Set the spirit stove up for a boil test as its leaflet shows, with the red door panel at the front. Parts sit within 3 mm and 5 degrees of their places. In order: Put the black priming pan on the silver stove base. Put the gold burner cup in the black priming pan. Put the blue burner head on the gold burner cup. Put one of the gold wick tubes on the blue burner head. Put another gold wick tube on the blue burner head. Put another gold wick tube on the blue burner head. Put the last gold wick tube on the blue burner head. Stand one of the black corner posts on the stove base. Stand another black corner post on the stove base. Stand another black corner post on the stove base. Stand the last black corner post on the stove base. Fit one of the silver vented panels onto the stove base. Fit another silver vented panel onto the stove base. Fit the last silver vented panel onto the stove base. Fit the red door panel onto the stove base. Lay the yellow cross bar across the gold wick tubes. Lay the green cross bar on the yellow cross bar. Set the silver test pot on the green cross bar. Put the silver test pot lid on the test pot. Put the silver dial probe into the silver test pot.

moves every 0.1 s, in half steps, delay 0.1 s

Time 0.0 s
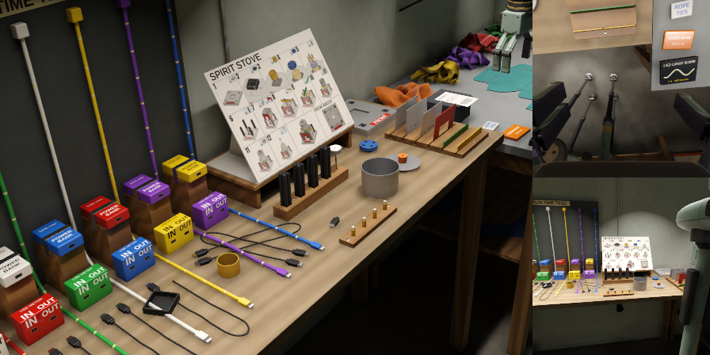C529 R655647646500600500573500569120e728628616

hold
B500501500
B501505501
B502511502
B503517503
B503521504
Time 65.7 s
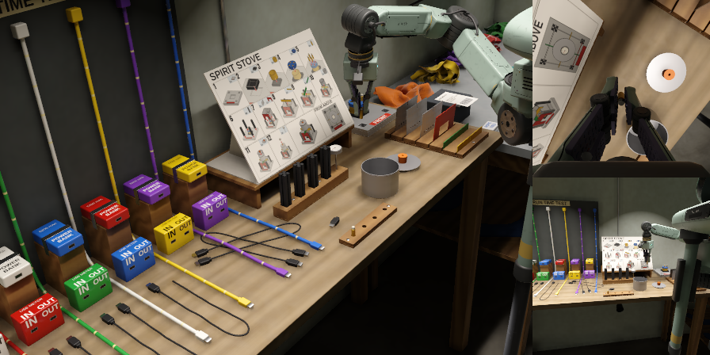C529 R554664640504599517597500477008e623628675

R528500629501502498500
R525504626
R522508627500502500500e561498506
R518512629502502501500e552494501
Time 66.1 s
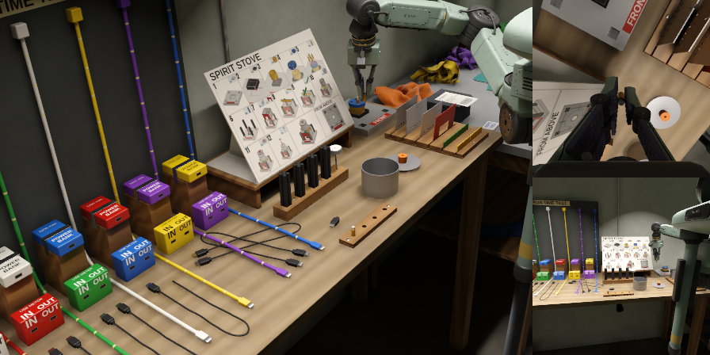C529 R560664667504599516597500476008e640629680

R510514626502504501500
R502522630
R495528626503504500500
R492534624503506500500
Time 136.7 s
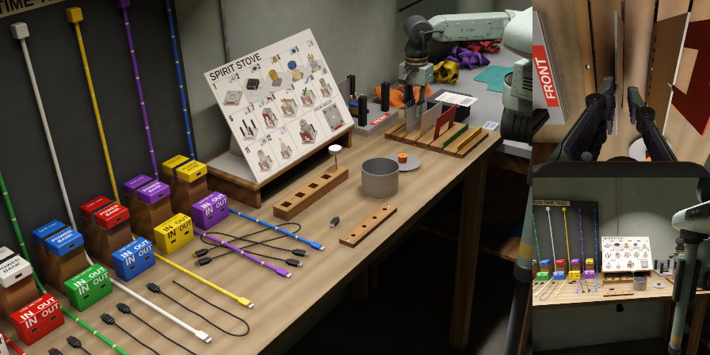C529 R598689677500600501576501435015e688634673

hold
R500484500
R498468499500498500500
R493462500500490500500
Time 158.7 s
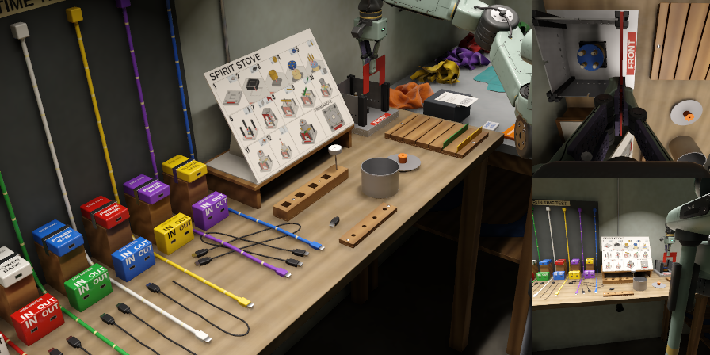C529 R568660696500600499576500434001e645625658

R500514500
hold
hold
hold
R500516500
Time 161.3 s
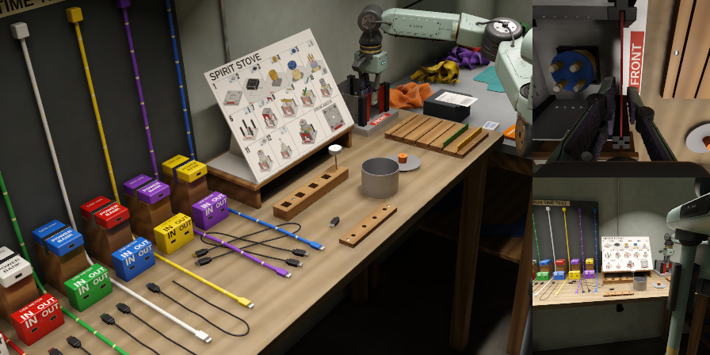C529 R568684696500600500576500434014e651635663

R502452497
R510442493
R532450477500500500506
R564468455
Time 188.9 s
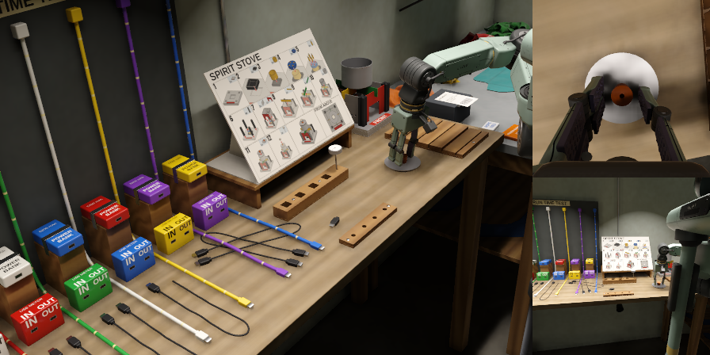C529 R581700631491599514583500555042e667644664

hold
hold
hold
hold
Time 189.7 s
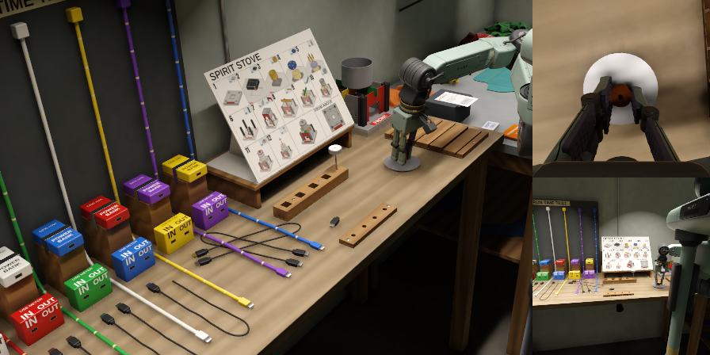C529 R581700631491599514583500555023e667644664

R500478503
R498454509
R493430530
R486420552
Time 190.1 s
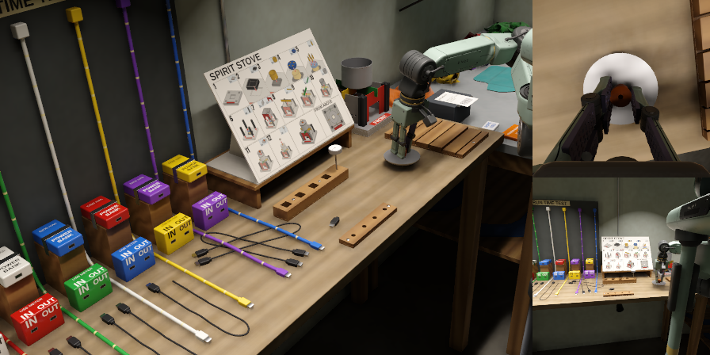C529 R581695632491599514583500556023e668642663

R479416572
R473414585
R474414588
R474410588
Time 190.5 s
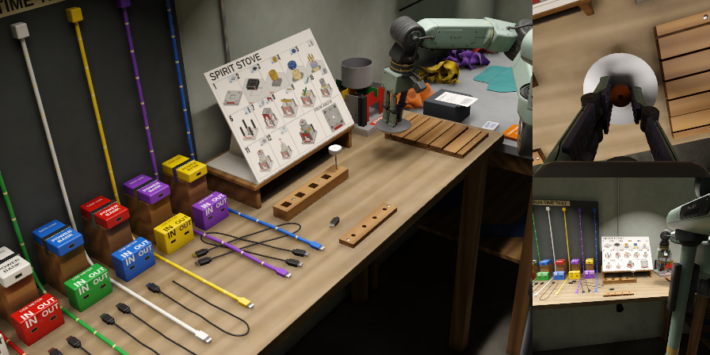C529 R577678646491599513583500556023e668637662

R473412585
R470412585
R470416590502500501500
R470422595
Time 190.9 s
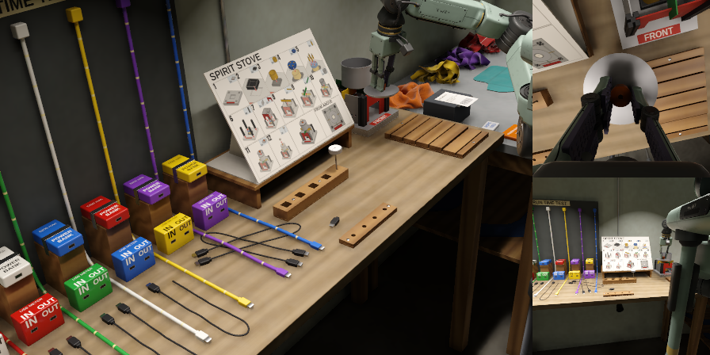C529 R571656667491599513583500556023e662631660

R470438603
R468454611
R469480617
R471498618
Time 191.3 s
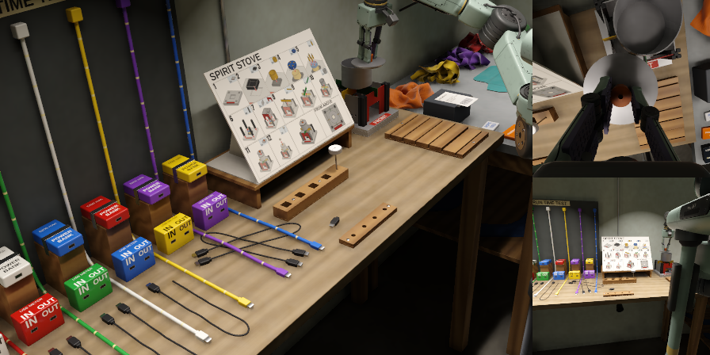C529 R565644689491599512583501556023e649625659

R476512602
R481520581
R487524550
R492524524
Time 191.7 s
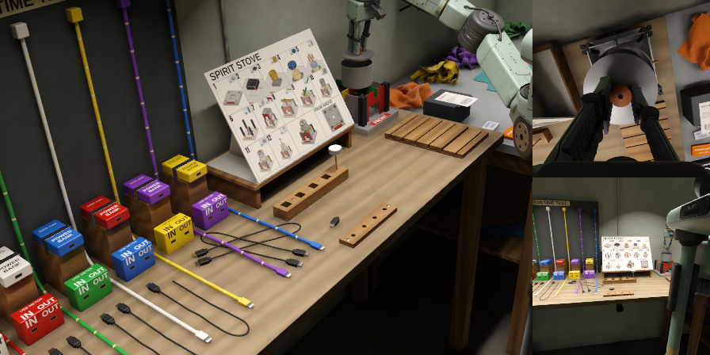C529 R561646708490599512583501556023e635626658

R496516509
hold
hold
hold
R503506500
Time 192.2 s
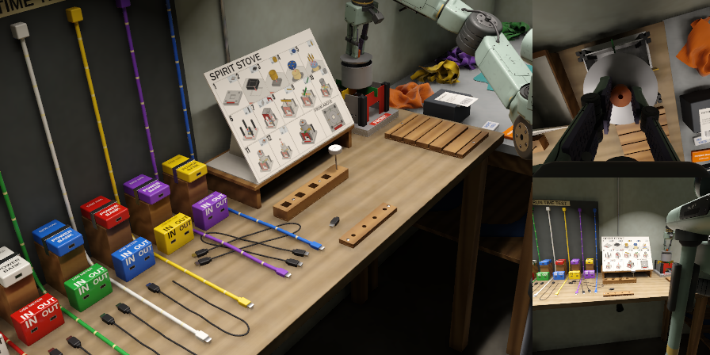C529 R560649711490599514583500556023e634628658

R503512500
R502518501
R500520500
R500514500
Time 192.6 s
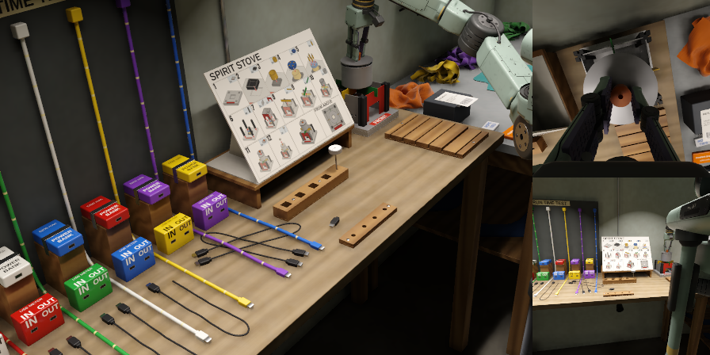C529 R560652711490599514583500556023e636629659

R500506500
hold
hold
hold
hold
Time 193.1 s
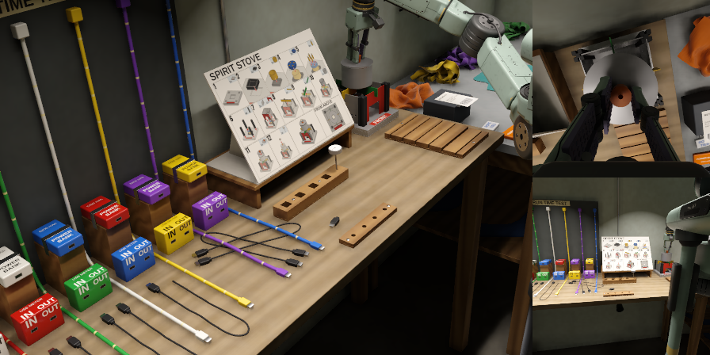C529 R560653711491599514583500556023e637630659

R497502500
hold
hold
hold
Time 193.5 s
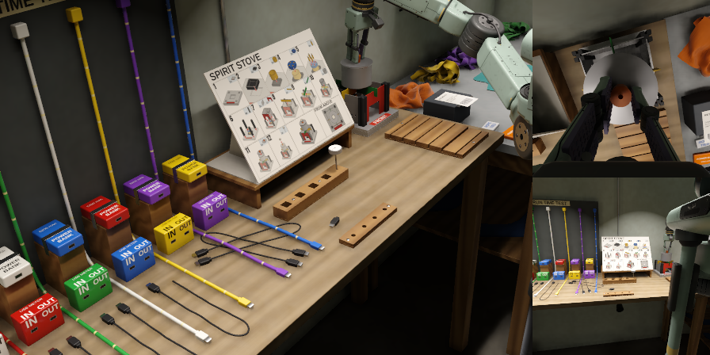C529 R560653711491599514583500556023e636630659

R500502500500498500516
hold
hold
hold
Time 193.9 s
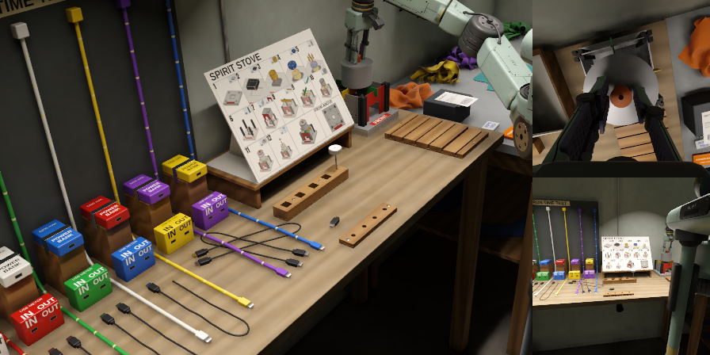C529 R560654711491599514583500556035e636630659

hold
hold
R500490500
R500476500
R498470489
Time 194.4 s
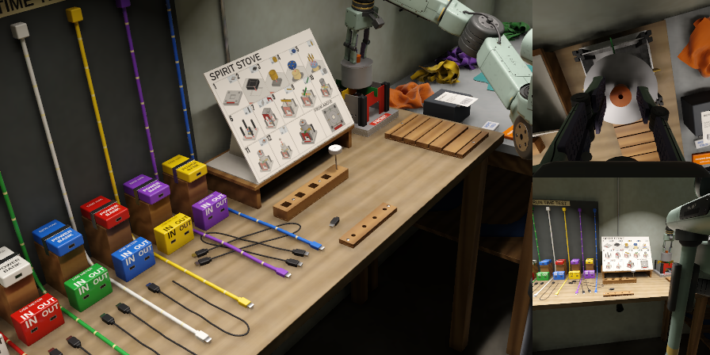C529 R560652711491599514583500556039e636630659

R501478468
R501484443500502500519
R500486417502500501500
R497488395502500501500
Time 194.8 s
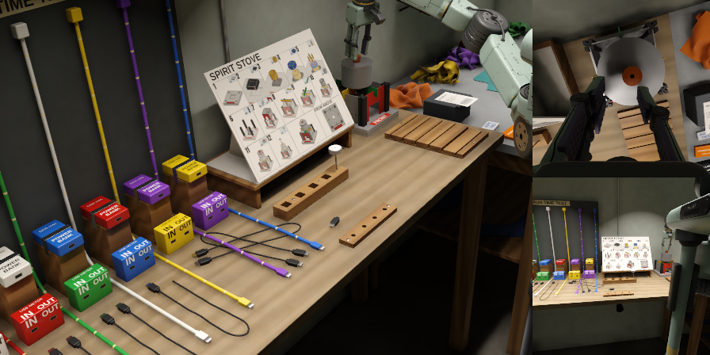C529 R560648702490599514583500556042e638627658

R495490384502500501500
R489498382503500502500
R483506380503500502500
R478516383502500504500
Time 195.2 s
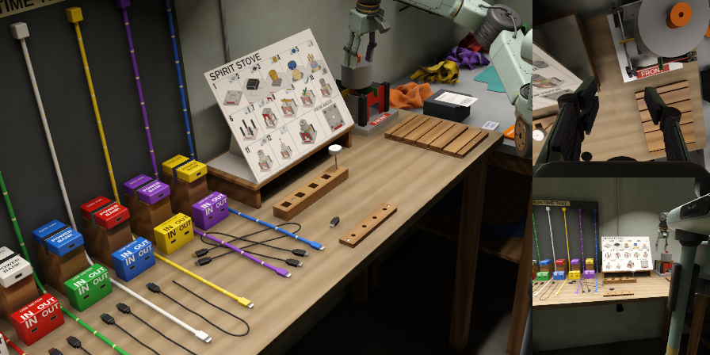C529 R558646681489598517583500556058e646625658

R468528386504500505500
R462540391504500505500
R457548395505500504500
R456554399505500504500
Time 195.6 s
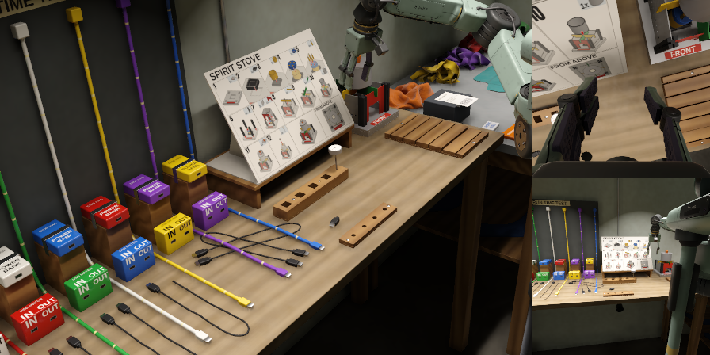C529 R551653654486597522583500556058e645623657

R453558399505498504500
R455558403504498505500
R456558402504500505500e427530497
R462550414504500505500e425538496
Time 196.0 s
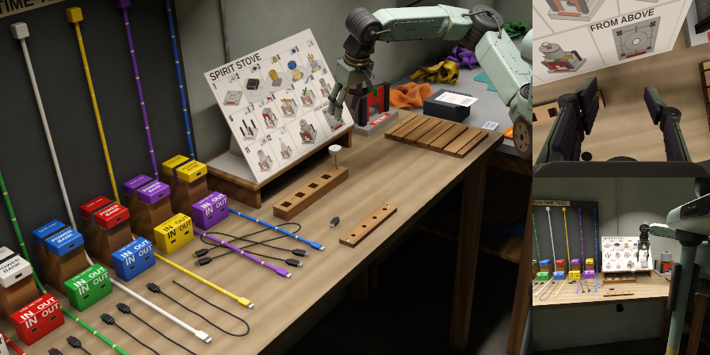C529 R541665633483595526583500556058e634623656

R468544423503500502500e436522489
R478534446
R487524468
R494518485
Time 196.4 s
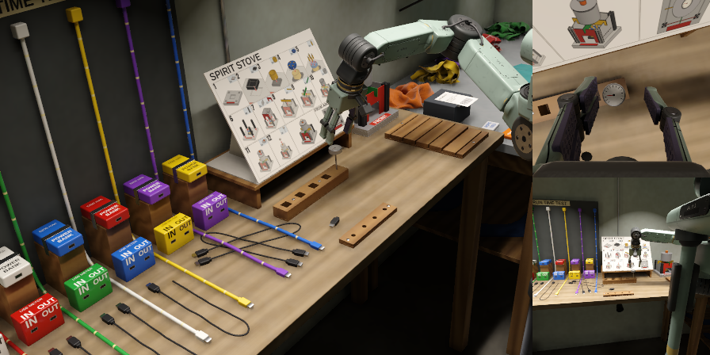C529 R535674619482594528583499556058e620628654

hold
hold
hold
R501518498
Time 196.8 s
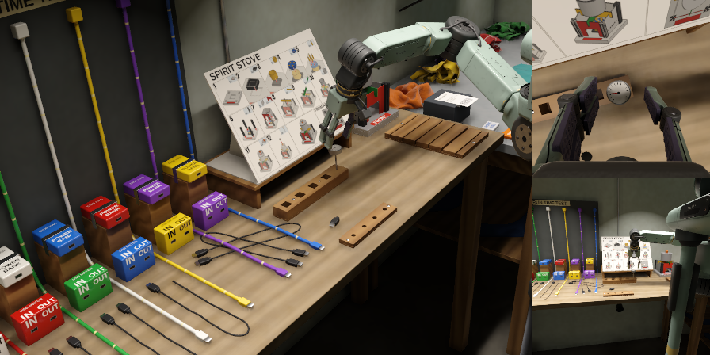C529 R535676618482594528583500556058e618629653

R503534500502500501500
R503538500
R503530500499500502470
R501520498
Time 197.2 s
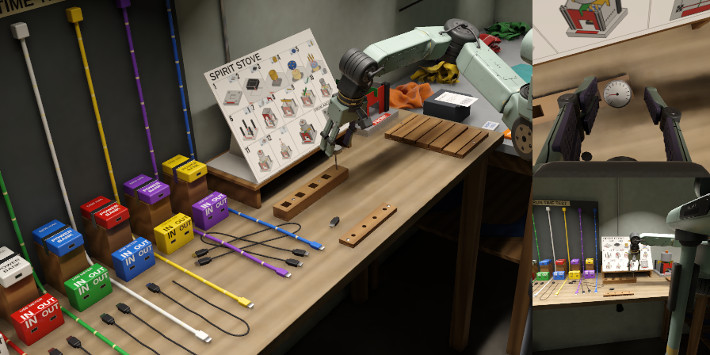C529 R535682617481594528583500556058e619631654

R500510500
hold
hold
hold
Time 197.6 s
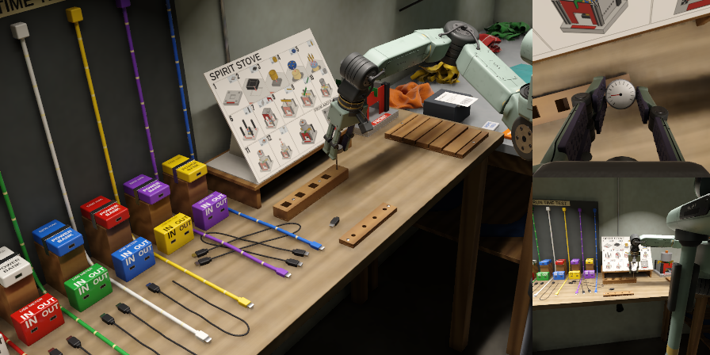C529 R535684617481594528583500556037e619632655

hold
hold
R500500500500500500492
hold
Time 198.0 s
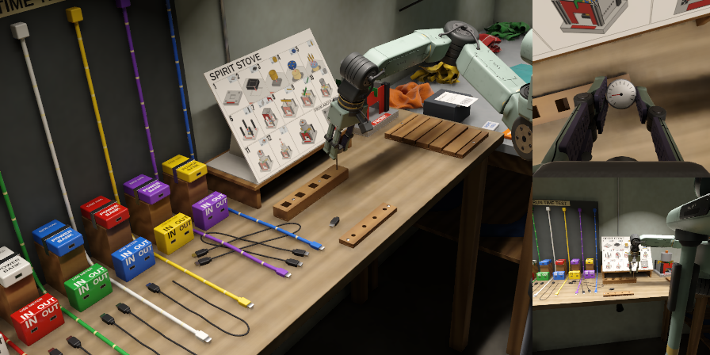C529 R535684617481594528583501556034e619632655

hold
R500482500
R500464500
R500456500
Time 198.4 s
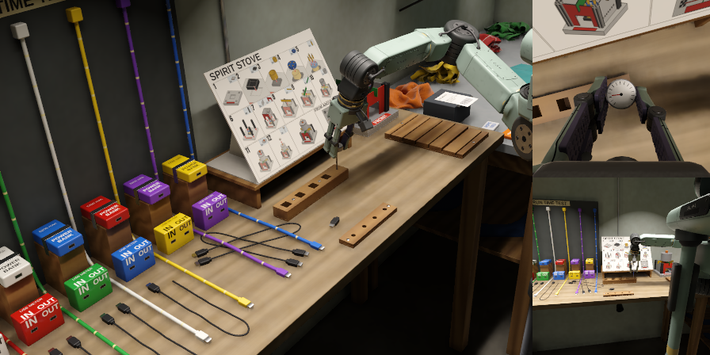C529 R535681617481594528583501556034e619632655

R502460504
R512462527
R525460554
R532448577
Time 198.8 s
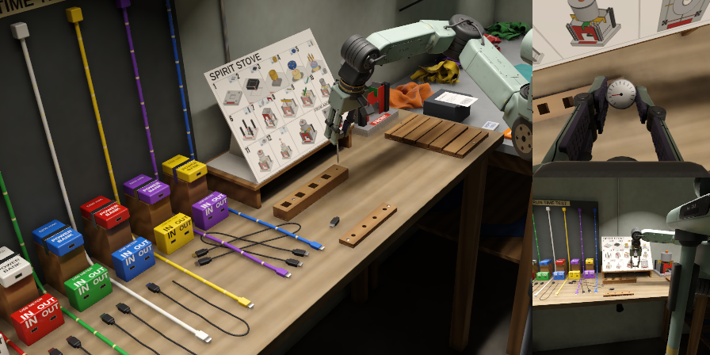C529 R536674619481594528583500556034e621628654

R536440588
R538434592
R539432595
R536432595
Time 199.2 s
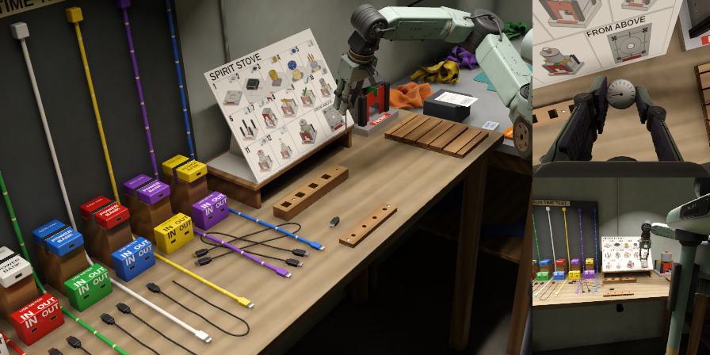C529 R545660639480594527583501556034e635627658

R534430598503500500500
R531432599
R528436602
R523440605
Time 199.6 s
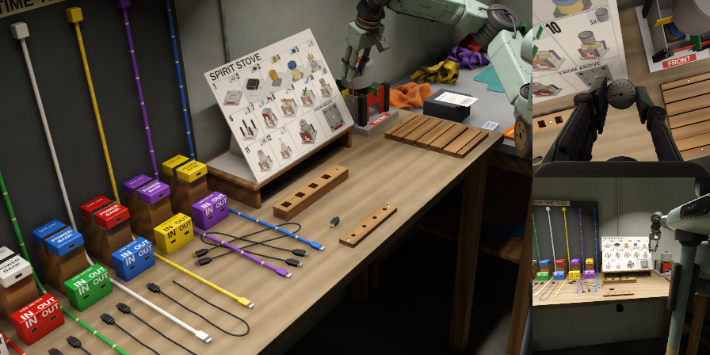C529 R552645660481594528583501556034e645624658

R521444611
R518452612
R517458613
R514464611
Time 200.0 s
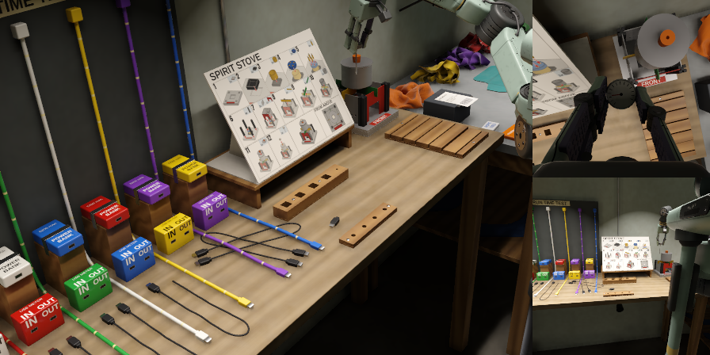C529 R557634683481594527583501556034e647622657

R513466612
R511474598
R508482576
R503496545
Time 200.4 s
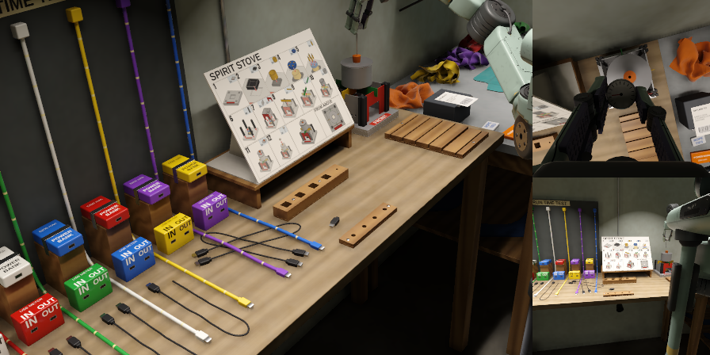C529 R560628705481594527583501556034e640620655

R500508523
R498510509502500501500
hold
hold
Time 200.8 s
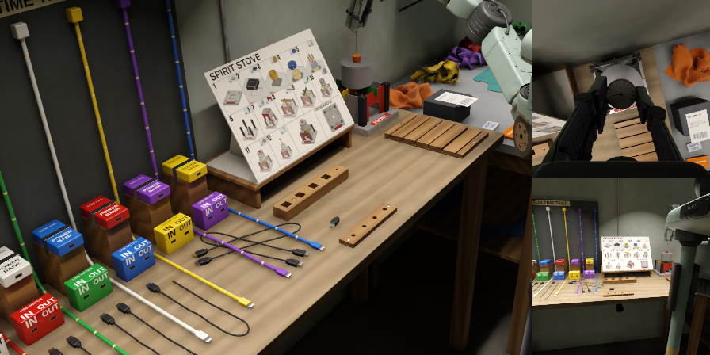C529 R561628710480594528583500556034e638620655

hold
hold
R500506500503500500500
R500508497
R500510497503500500500
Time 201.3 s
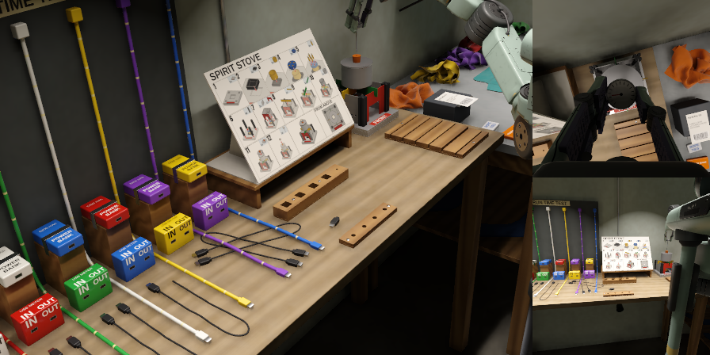C529 R561629710480594529583500556034e639620655

R498510499
R500516500
R500520500
hold
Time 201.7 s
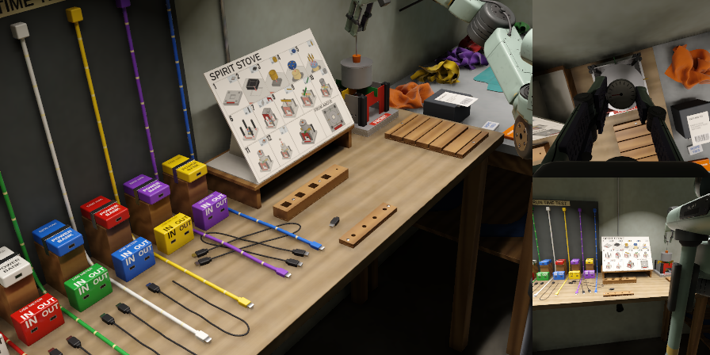C529 R561632710480593530583499556034e641621656

R500504500
hold
hold
R500514500
R500528500
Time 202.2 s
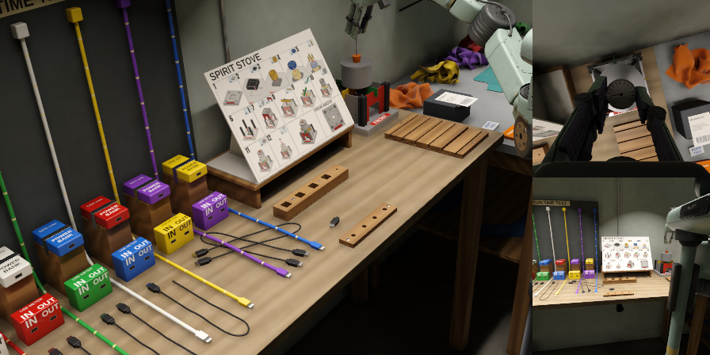C529 R561633710480593530583499556034e642622657

R500538500502500501500e518526516
R500542500
R500542500500500500500
R500540500
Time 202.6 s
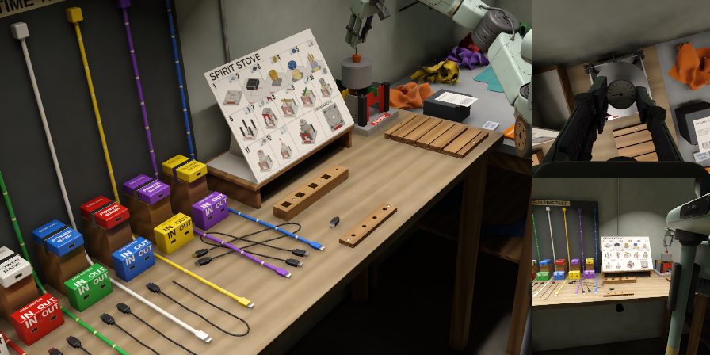C529 R560641710480593531583499556034e645627659

R500538500
R500536500
R501528498
R503520500
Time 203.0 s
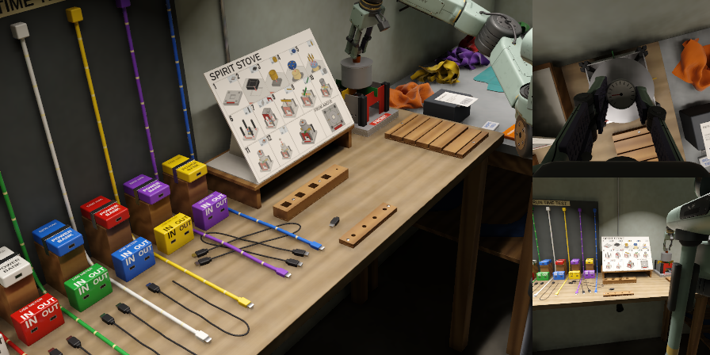C529 R560649710480593531583499556034e648631661

R500510500
hold
hold
hold
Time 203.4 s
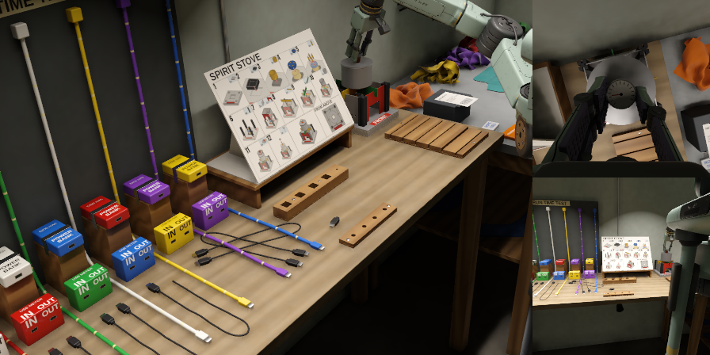C529 R561651709480593531583499556034e649633662

R500502500500500500516
hold
hold
hold
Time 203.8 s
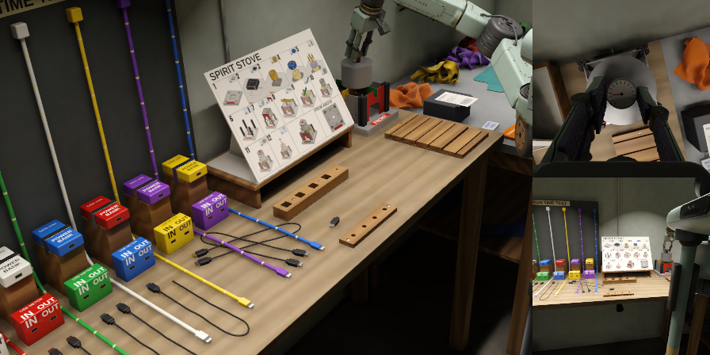C529 R561651709480593531583499556042e649633662

hold
hold
R499490502
R500474500
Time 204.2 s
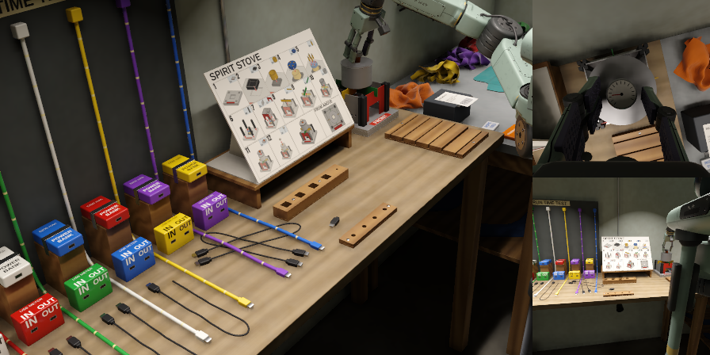C529 R561651710480593531583499556050e649633662

R507462490500500500510
R519460474
R537460451
R552458424
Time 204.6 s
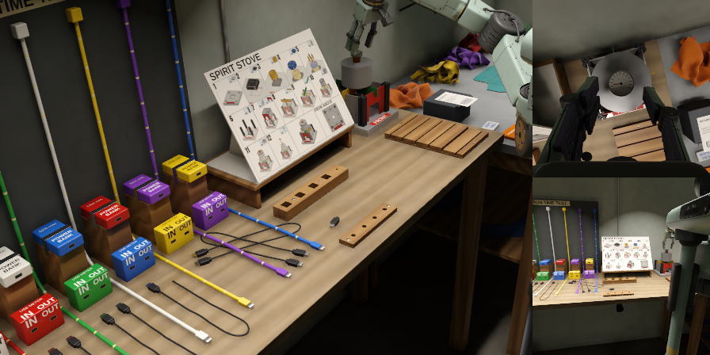C529 R563643706480593531583499556058e650629660

R563468410
R567486405e573500493
R558504416e561510496
R540516440
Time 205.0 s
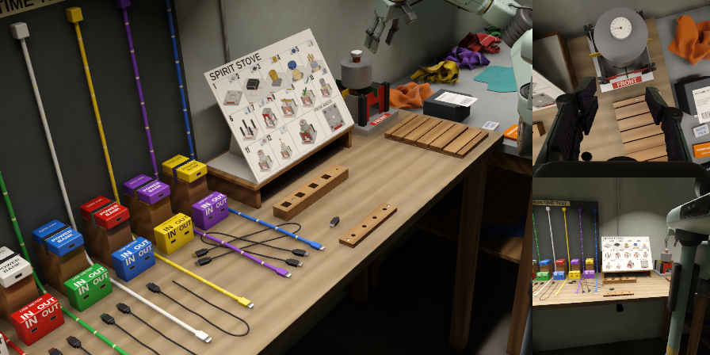C529 R576638687480593532583499556060e664626658

R525516464
hold
R502502497
hold
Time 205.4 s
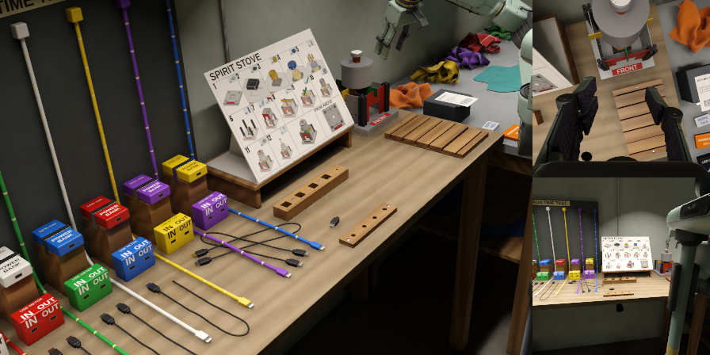C529 R580640681480593531583499556060e671628658

hold
hold
hold
hold
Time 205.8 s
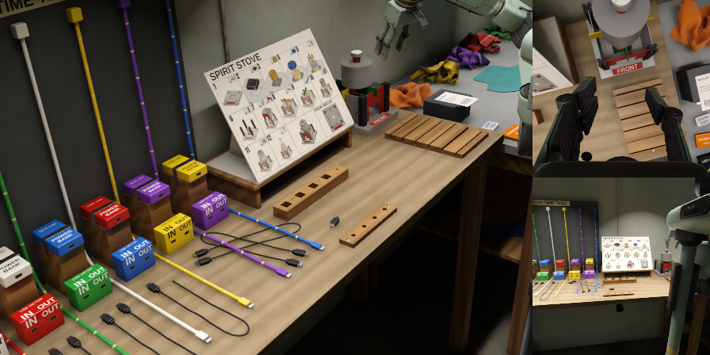C529 R580640681480593531583499556060e671628658

hold
hold
hold
hold
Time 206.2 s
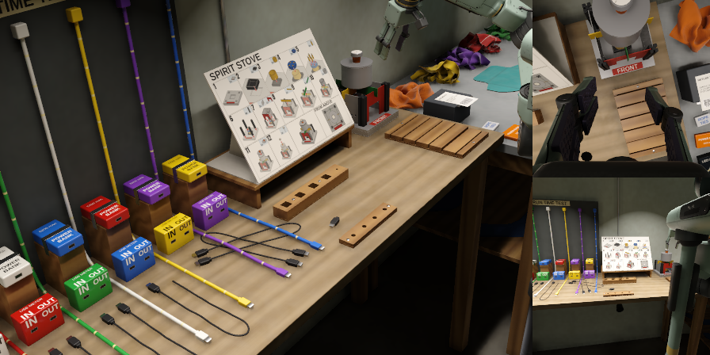C529 R580640681480593531583499556060e671628658

done
